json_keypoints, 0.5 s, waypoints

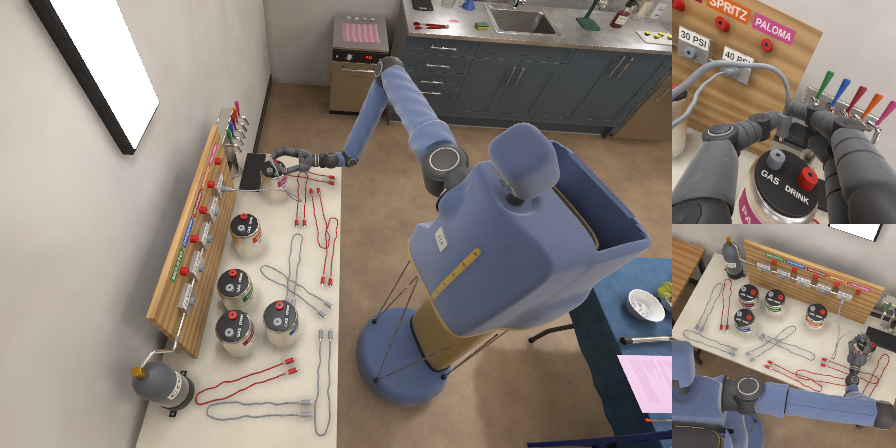R 525 -820 289, 98 -22 0, -21 -92 33, 9, tips 0 -16 176, 15 15 177, -15 17 178. Base. Camera 657 349 1460, -21 -53 -82, -95 29 6
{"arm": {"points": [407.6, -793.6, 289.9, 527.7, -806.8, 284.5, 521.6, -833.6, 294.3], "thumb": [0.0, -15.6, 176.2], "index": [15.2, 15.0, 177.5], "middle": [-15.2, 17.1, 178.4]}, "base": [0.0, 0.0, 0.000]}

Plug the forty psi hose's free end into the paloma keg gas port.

{"arm": {"points": [423.8, -798.6, 274.8, 539.9, -830.4, 276.7, 533.1, -849.1, 278.6], "thumb": [0.0, 10.1, 163.9], "index": [15.2, -3.5, 170.0], "middle": [-15.2, -4.9, 169.4]}, "base": [0.1, 0.0, 0.000]}
